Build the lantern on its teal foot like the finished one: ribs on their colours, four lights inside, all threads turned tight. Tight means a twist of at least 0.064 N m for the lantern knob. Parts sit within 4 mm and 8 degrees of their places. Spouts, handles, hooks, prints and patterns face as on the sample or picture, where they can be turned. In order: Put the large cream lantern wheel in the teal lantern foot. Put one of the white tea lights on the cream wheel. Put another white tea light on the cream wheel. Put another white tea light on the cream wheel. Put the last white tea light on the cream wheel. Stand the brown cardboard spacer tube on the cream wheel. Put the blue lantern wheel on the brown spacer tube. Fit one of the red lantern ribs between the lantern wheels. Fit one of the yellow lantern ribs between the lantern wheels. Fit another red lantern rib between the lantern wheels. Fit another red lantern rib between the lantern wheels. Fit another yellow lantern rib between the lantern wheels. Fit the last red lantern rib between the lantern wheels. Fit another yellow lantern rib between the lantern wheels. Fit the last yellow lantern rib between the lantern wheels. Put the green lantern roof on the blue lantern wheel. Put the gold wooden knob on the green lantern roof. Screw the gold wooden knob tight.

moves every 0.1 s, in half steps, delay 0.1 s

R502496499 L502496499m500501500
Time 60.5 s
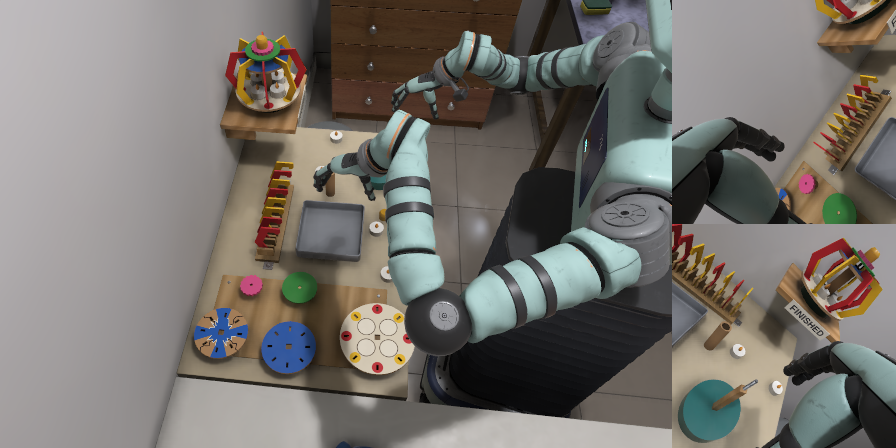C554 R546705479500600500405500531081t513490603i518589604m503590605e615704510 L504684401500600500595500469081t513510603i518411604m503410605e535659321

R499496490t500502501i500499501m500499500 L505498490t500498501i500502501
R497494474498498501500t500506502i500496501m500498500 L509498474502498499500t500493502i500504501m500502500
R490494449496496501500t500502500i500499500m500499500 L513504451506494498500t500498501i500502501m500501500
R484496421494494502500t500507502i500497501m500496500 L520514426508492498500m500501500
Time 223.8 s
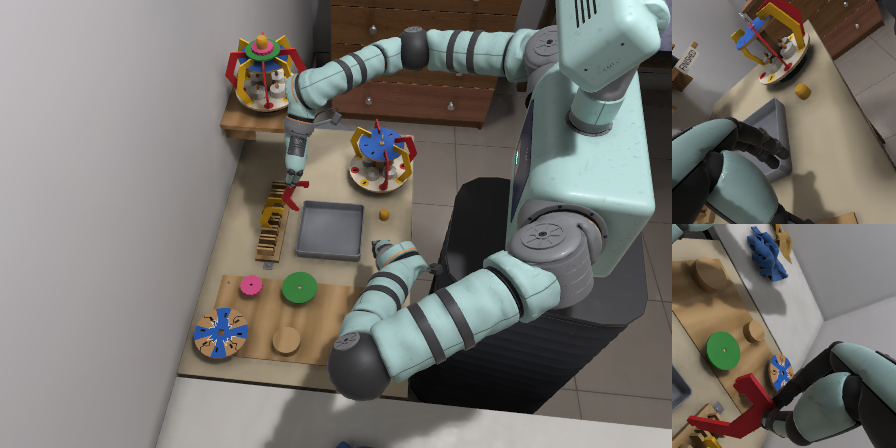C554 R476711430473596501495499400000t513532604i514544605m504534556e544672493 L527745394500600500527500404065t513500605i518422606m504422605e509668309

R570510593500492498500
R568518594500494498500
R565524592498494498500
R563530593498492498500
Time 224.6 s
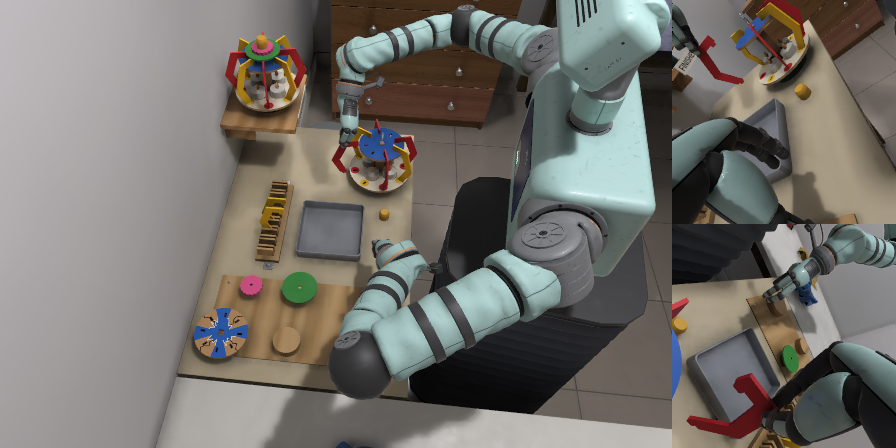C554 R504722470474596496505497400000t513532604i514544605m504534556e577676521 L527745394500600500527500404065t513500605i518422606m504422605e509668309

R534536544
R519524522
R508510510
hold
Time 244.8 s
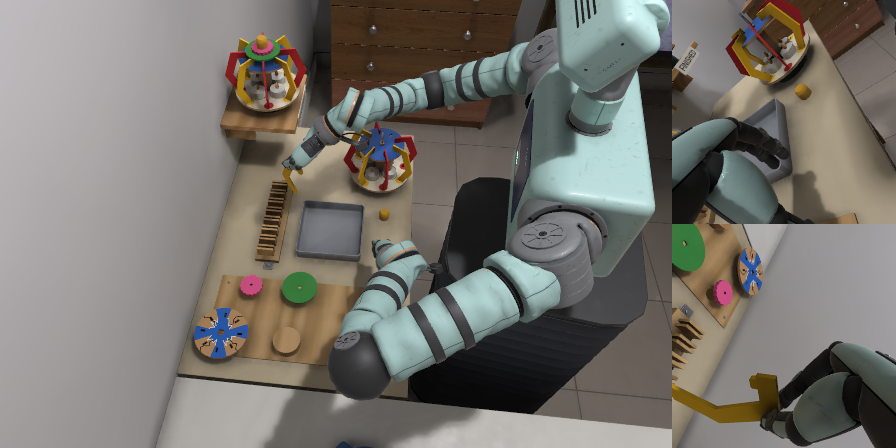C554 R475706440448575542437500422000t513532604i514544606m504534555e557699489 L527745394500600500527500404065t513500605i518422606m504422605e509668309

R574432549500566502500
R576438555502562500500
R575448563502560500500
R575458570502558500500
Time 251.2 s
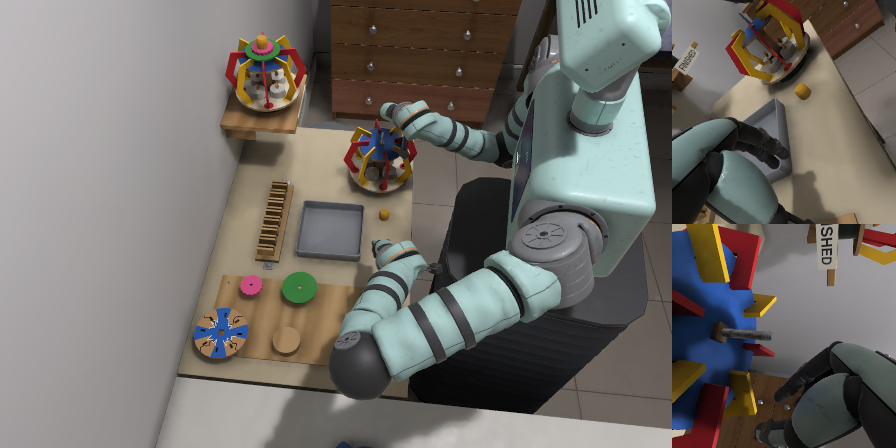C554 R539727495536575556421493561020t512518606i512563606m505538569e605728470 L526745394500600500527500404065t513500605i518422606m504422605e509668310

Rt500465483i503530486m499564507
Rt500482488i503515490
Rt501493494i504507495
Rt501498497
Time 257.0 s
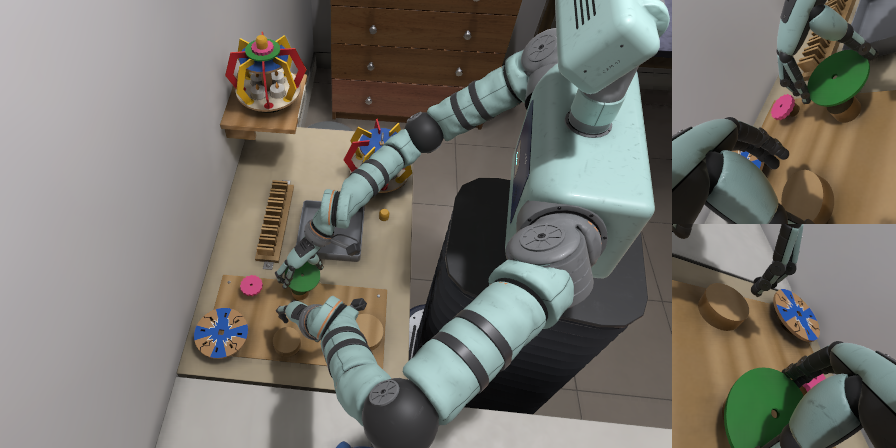C554 R480750394499600500412500452079t512492604i518585606m503583605e550703461 L481745358500600501579500438065t513500605i518422606m504422605e520655289

R549434585
R553444591
R554450595
R556456598
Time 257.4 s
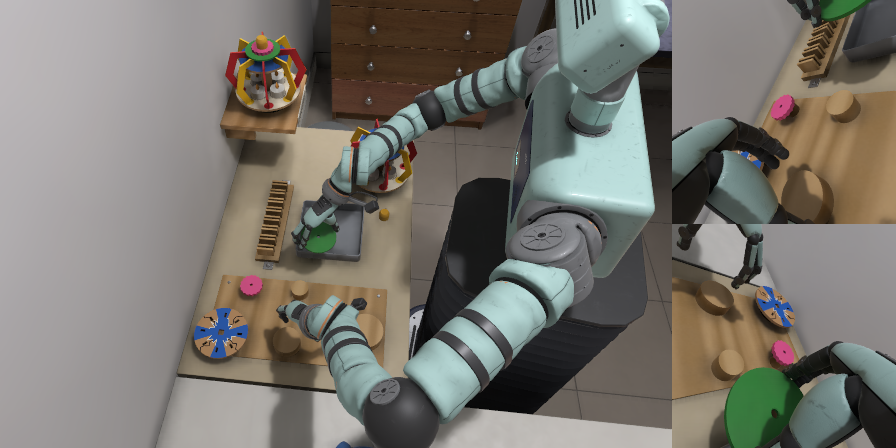C554 R490736412499600500412499453079t512492604i518585606m503583605e557704481 L481745358500600500579500438065t513500605i518422606m504422605e520655289

R557460600
R557464600
R557468602
R557472602
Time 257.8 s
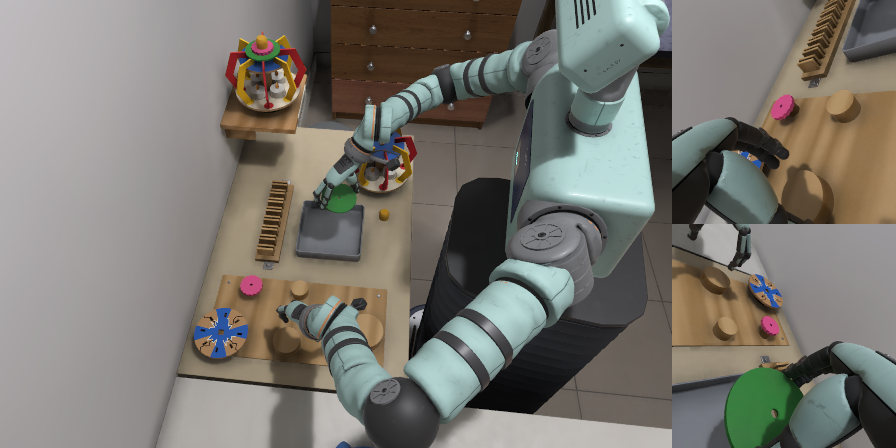C554 R502727434499600500412499452079t512492604i518585606m503583605e569700501 L481745358500600500579500438065t513500605i518422606m504422605e520655289

R557476602
R557478602
R560482604e599448560
R559488602e603444549
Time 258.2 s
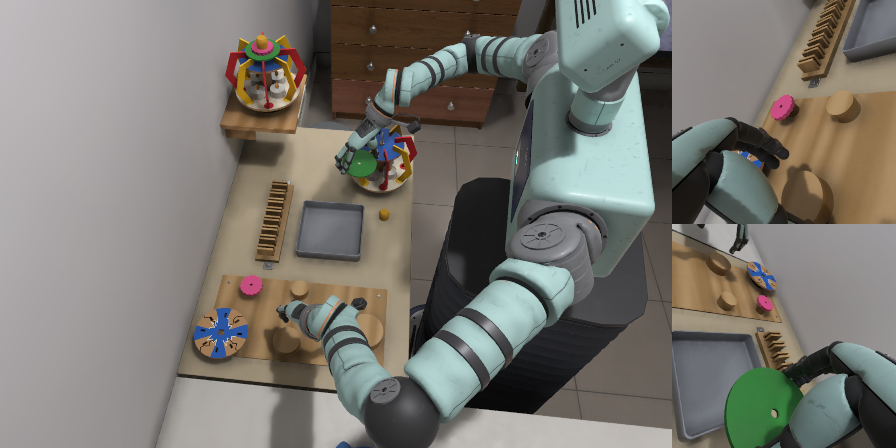C554 R514722456499600500412499452079t512492604i518585606m503583605e587691518 L481745358500600500579500438065t513500605i518422606m504422605e520655289

R554496595e594442537
R547502584e583448525
R534506560
R520508535
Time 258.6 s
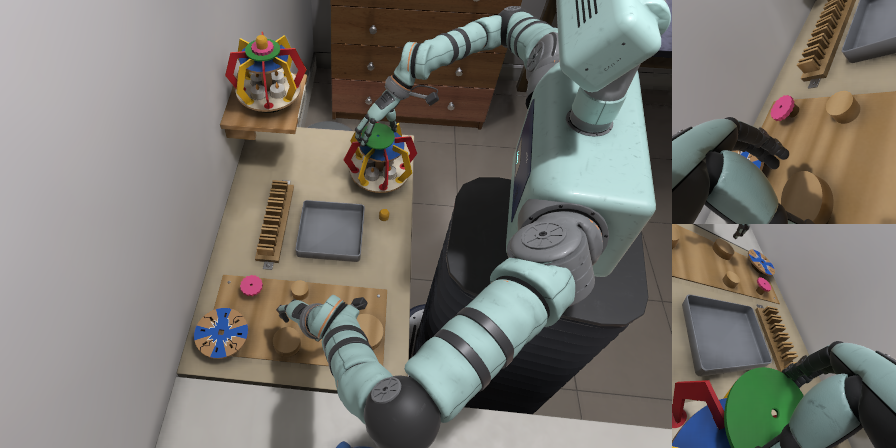C554 R526721477499600500412499452079t512492604i518585606m503583605e609679526 L482745358500600500579500438065t513500605i518422606m504422605e520655289

R510504516
Rt500505501
hold
hold
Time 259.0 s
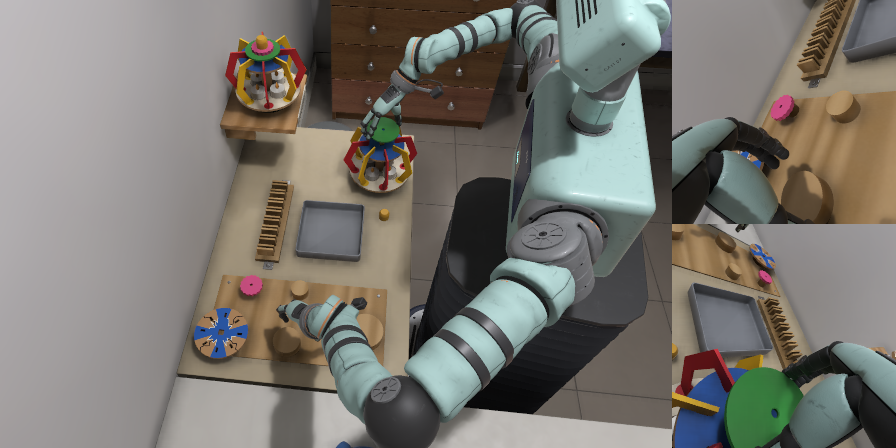C554 R528723482500600500412500452079t512492604i518585606m503583605e613676527 L481745358500600500579500438065t513500605i518422606m504422605e520655289

hold
hold
R502498498
R501498496
hold
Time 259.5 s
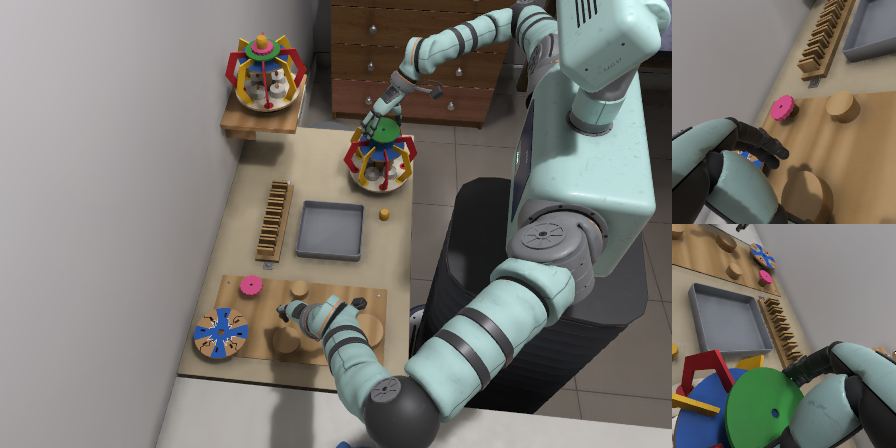C554 R528723481500600500412500452079t512492604i518585606m503583605e613676527 L481745358500600500579500438065t513500605i518422606m504422605e520655289

hold
hold
R502500502495502497500
R500502502491502496500
R500504500491500496500
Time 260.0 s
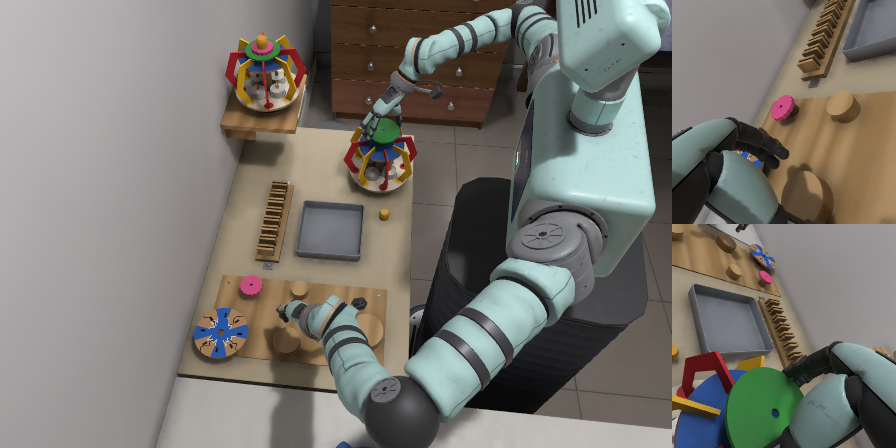C554 R528723481501600499412500453079t512492604i518585606m503583605e613676527 L481745358500600500579500438065t513500605i518422606m504422605e520655289

R500508500493500497500
R502508500496500499500
R502504500
R502500500
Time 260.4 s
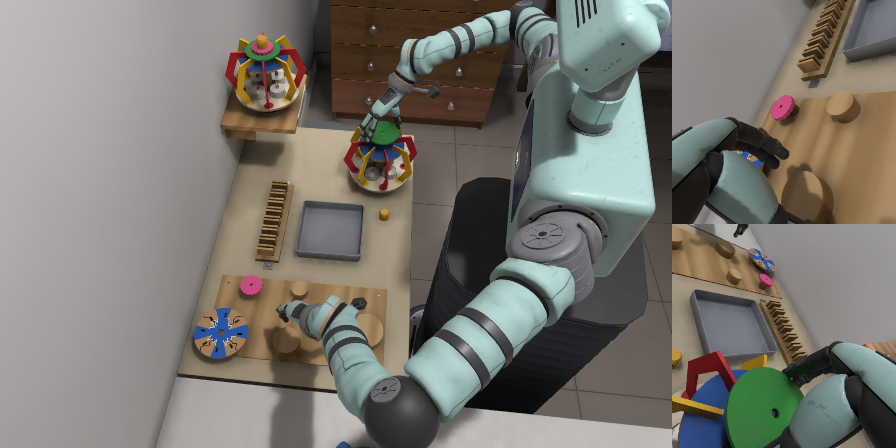C554 R528725481503600493412499453079t512492604i518585606m503583605e613677527 L481745358500600500579500438065t513500605i518422606m504422605e520655289

hold
hold
R502502500
R502508500
R504514499
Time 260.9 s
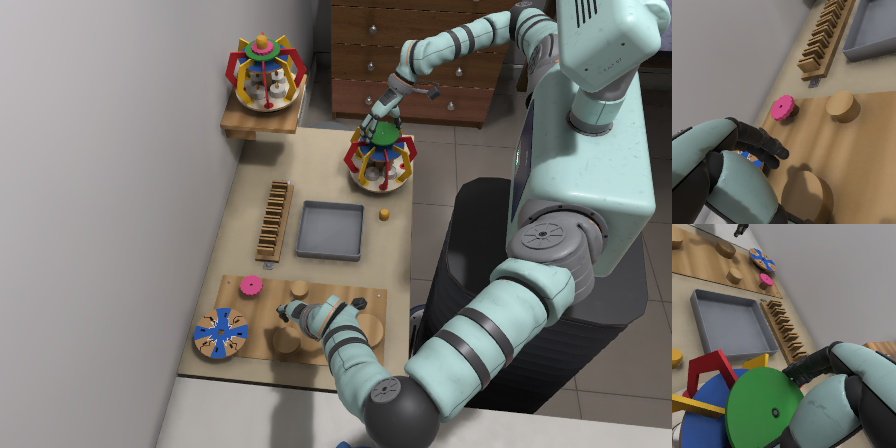C554 R528726481503600493412500453079t512492604i518585606m503583605e613678527 L481745358500600500579500438065t513500605i518422606m504422605e520655289

R503518497
R502514498
R502506500
R502500500502500500500
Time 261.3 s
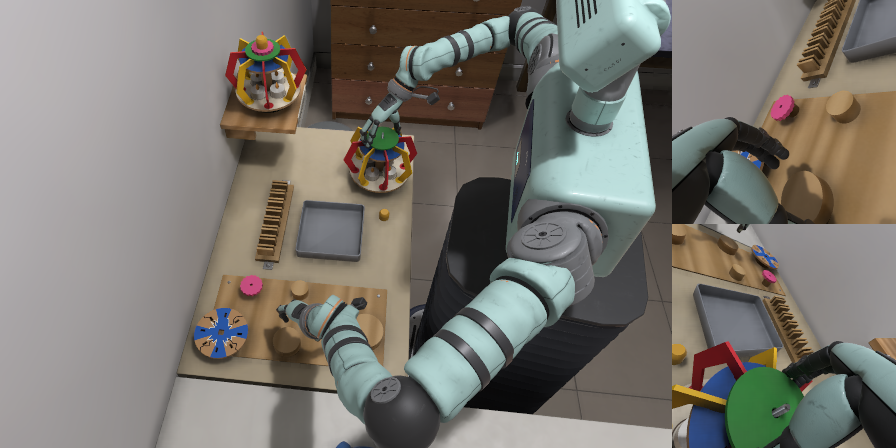C554 R528730481503600493412500453079t512492604i518585606m503583605e613680526 L481745358500600500579500438065t513500605i518422606m504422605e520655289

hold
hold
R502498500t500504501 L492492508
R502500500t500501500m500499500 L480488521
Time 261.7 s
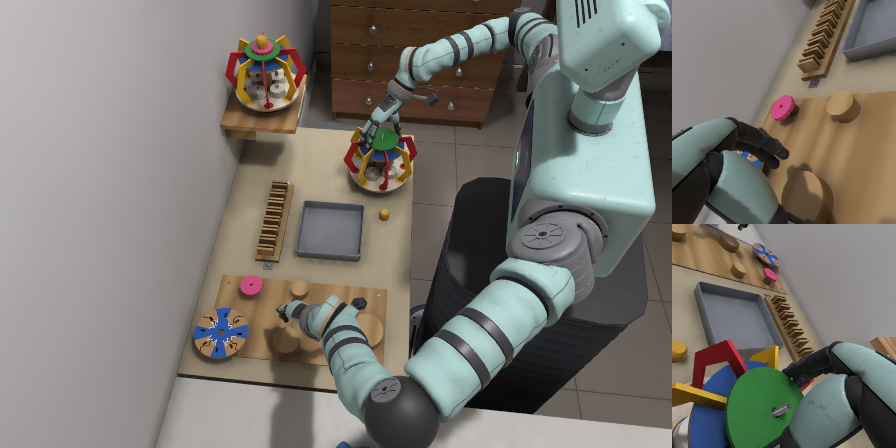C554 R528730481504600494412500453079t512492604i518585606m503583605e613680526 L481745358500600500579500438065t513500605i518422606m504422605e520655289

Rt500499500i500501500m500501500 L463486539
Rt500499500i500502500m500502500 L448486554
R502492500t500499500i500503499m500503500 L437492567
R502486500t500498500i500503499m500503500 L432502572
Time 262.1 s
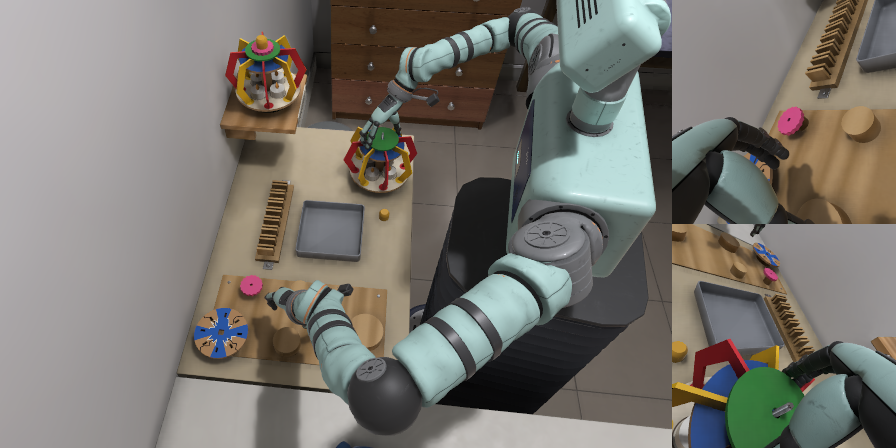C554 R528730481503600494412500453081t512490603i518586605m503584605e613681526 L473743366500600500579500438065t513500605i518422606m504422605e514655297

R501476504t500496498i500506497m500507499 L431514570
R500468510 L433522568e461516594
R496468529t501498499i500503498 L440532562
R491476553i500502499 L450536552
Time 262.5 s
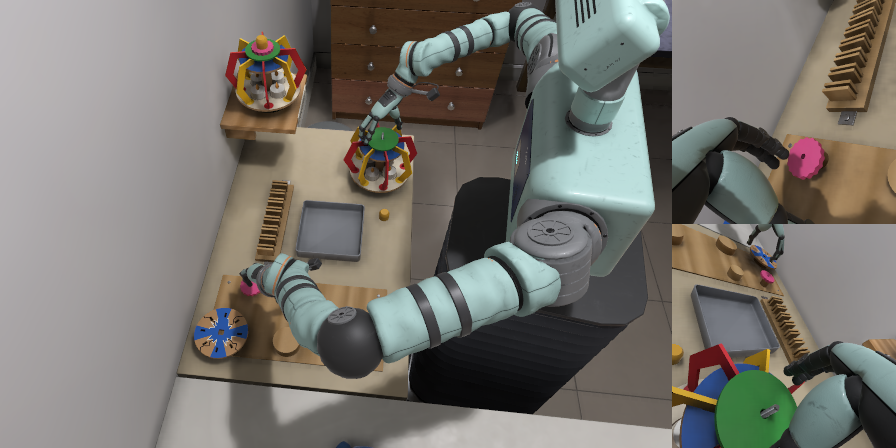C554 R528726482503600494412500453081t512488602i517589604m503591605e613677527 L458746382500600500579500438065t513500605i518422606m504422605e504657316

R485492579e507490503 L465532536
R482508594 L480524521
R481518592 L493512506
R483524583
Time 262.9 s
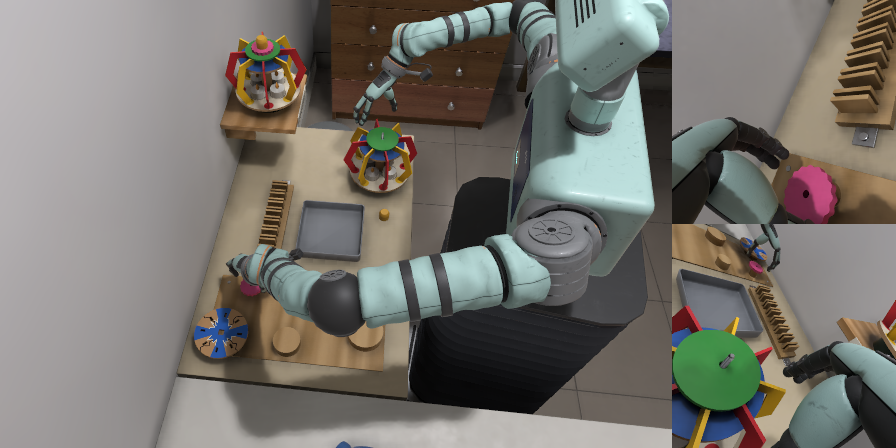C554 R525725499504600493412500453081t513487602i517587605m503592604e614674528 L449753391500600500579500438065t513500605i518422606m504422605e501662330

R489522560 L502498498
R494514536
R498506517
hold
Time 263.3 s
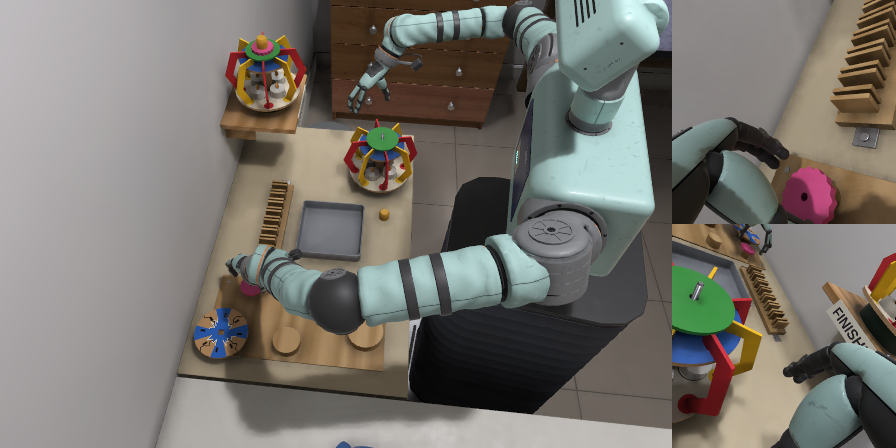C554 R522729513504600493412500453081t513487602i517587605m503592604e612677527 L449754391500600500579500438065t513500605i518422606m504422605e501663331

hold
hold
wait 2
R501496496 L503498495
L503498493
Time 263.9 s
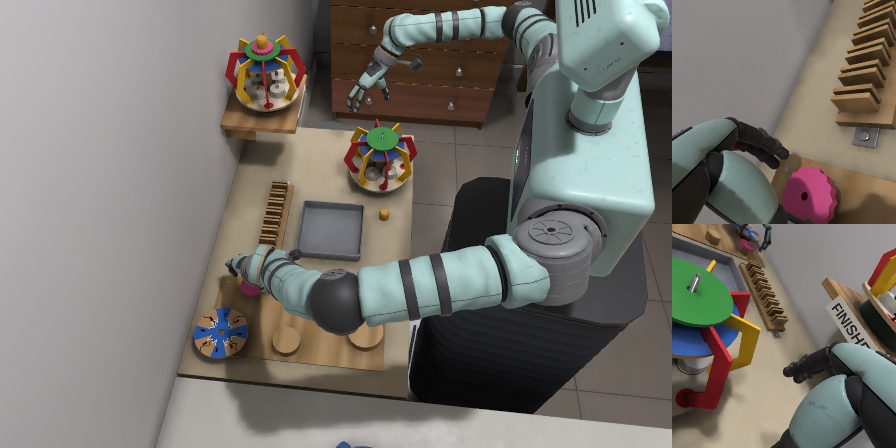C554 R521730514504600494412500453081t513487602i517587605m503592604e612677527 L449754391500600500579500438065t513500605i518422606m504422605e501663331

hold
hold
hold
L504508499t500495500i500504500m500505500
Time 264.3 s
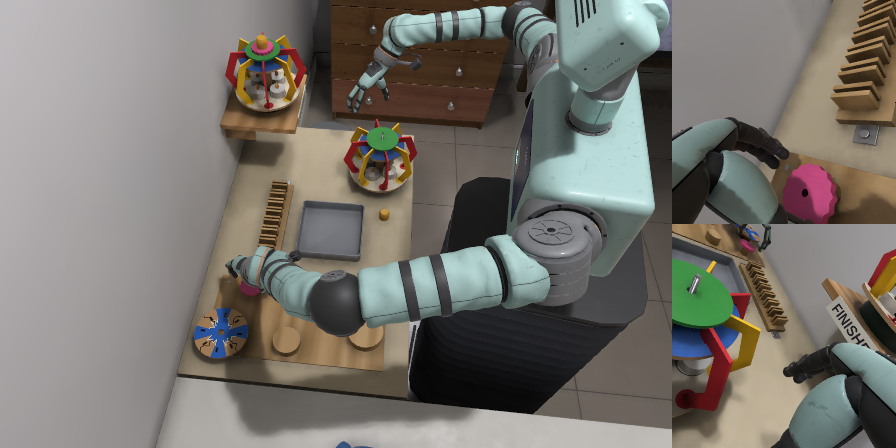C554 R521730513504600494412500453081t513487602i517588605m503592604e612677527 L449754391500600500579500438065t513500605i518422606m504422605e502663330

L504518499t500490500i500509500
L504518499t500496500i500504500m500505500
L503514497500502502500t500496500i500503500m500505500
Lt500501500i500499500m499500500
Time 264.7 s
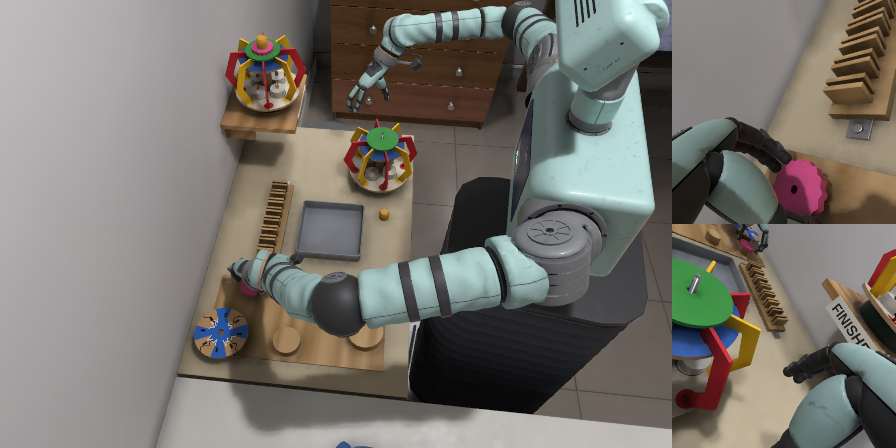C554 R521730513504600494412500453081t513487602i517588605m503592604e612677527 L449758391500600500579500438053t513493605i518428606m504427605e502666331

R502496498 Lt500499500i500501500m500499500
L502498500m500502500
Li500499500m500501500
Li500499500m500501500
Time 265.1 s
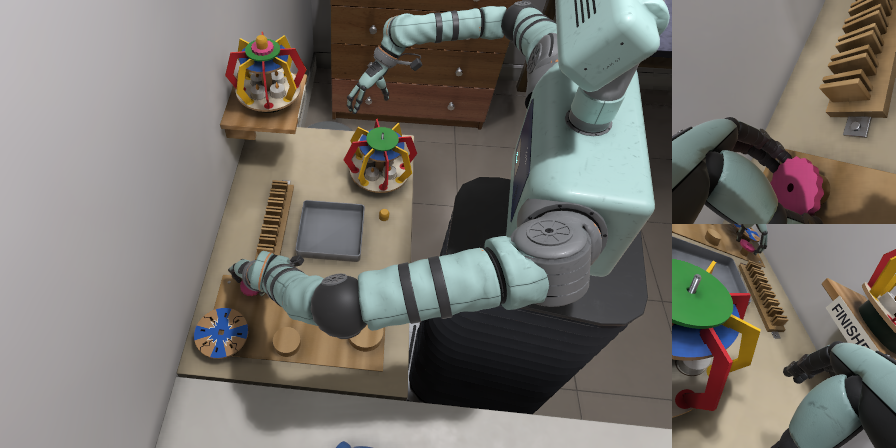C554 R521730513504600494412500453081t513487602i517588605m503592604e612677527 L449759391499600500578501438051t513493605i518429606m503429605e502667331

Li500500499
Li500501500
Lm500501500
Li500501500
hold
Li500501500
Lt500498500i500502500m500502500
Lt500499500i500501500m500501500
hold
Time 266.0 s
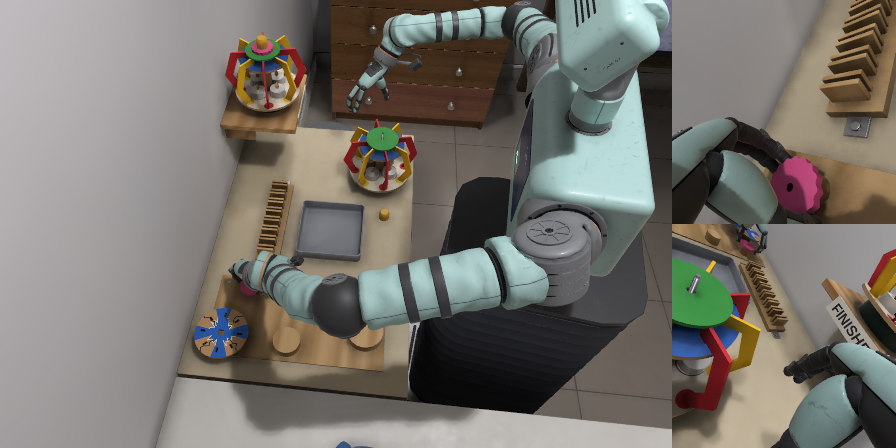C554 R521730513504600494412500453081t513487602i517589604m503592604e612677527 L449759391499600500578501438049t513492605i518430605m503430605e502667331

L504490499t500499500i500501500m500501500
L506478501500502500500
L515458513500508498500
L529438529500516498500
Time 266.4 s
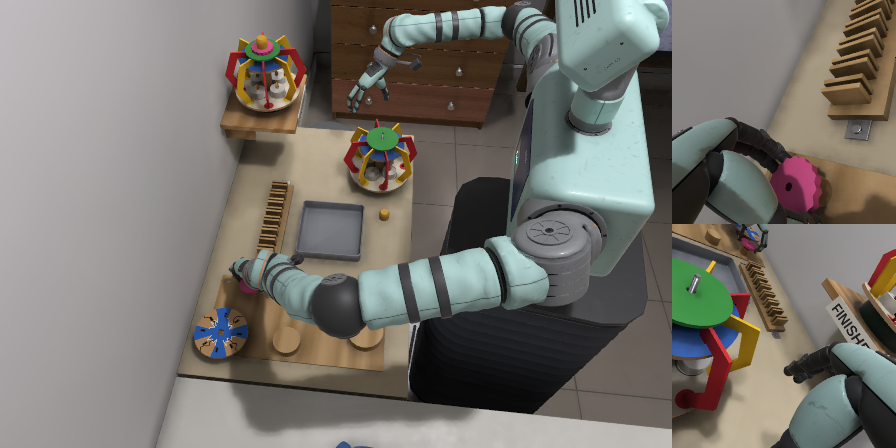C554 R521730513504600494412500453081t513487602i517589604m503592604e612677527 L450757391499600500578501437048t513491605i518431605m503431605e502666331

L545430545500524498500i500501500
L559430563500530500500e491436526
L567434571500532500500e495440532
L572444576500532498500t500499500e497450542
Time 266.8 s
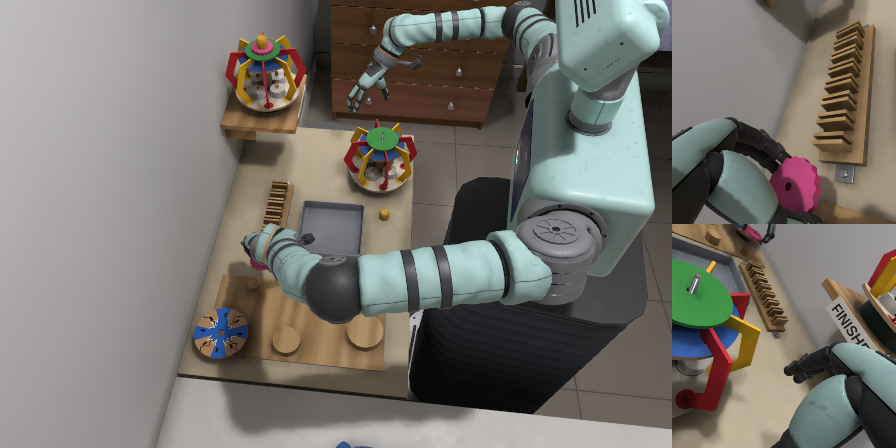C554 R521730513504600494412500453081t513487602i517589604m503592604e612677527 L458743401499600500566500425047t513491605i518431605m503432605e500653332

L575452580500530498500e499458549
L577456581500530500500e501462553
L578462583502532500500e504466565
L578464583502532498500e508468572
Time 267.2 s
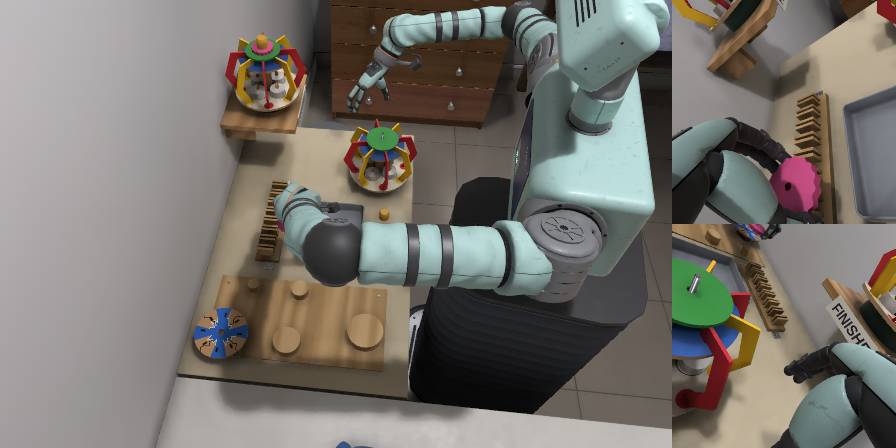C554 R521730514504600494412500453081t513487602i517589604m503592604e611677527 L474732419499600499547500412047t513491605i518432605m503432605e500644342

L580468583500532498500e513470577
L578470583500532500500e518474580
L578472583502530500500e521482577
L580476583502530500500e518504564
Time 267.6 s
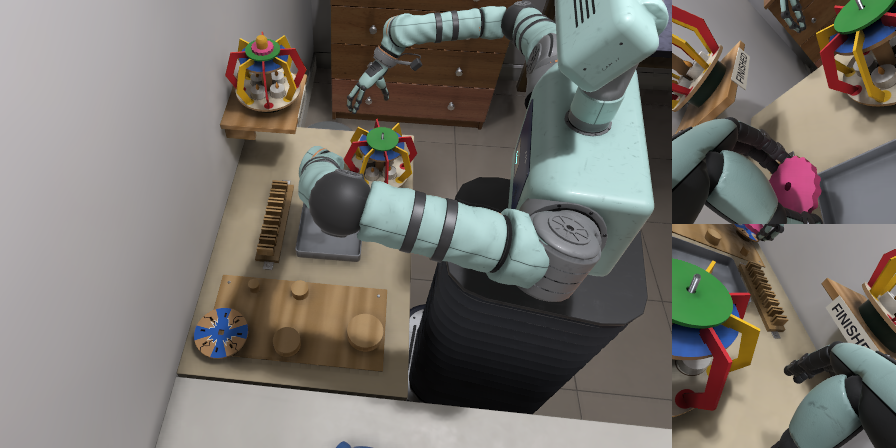C554 R521730514504600494412500453081t513487602i517589604m503592604e611677527 L490725438500600499524499403047t513491605i518432605m503432605e503637358

L580478583502532500500e516522554
L580482585502532500500
L580484585500530500500
L578488585500530500500
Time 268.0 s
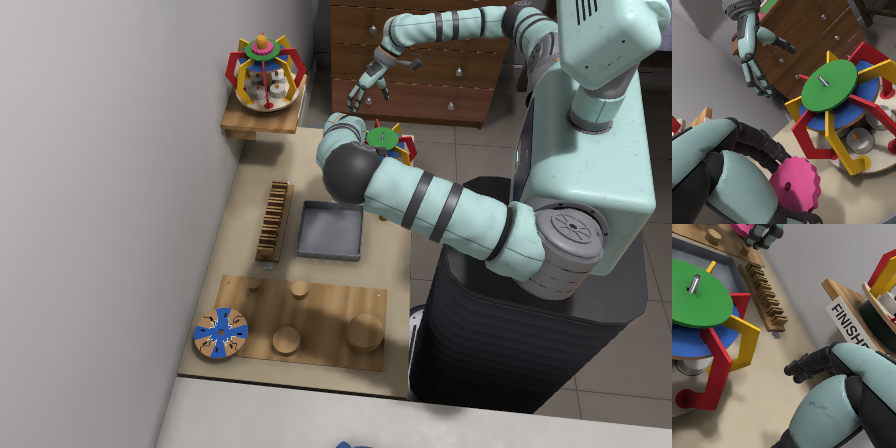C554 R521730514503600494412500453081t513487602i517589604m503592604e611677527 L508721458500600500500500400047t513491605i518432605m503432605e507639372

L575492582502530500500
L570500575502528500500
L556506557502522500500
L534508534502514500500
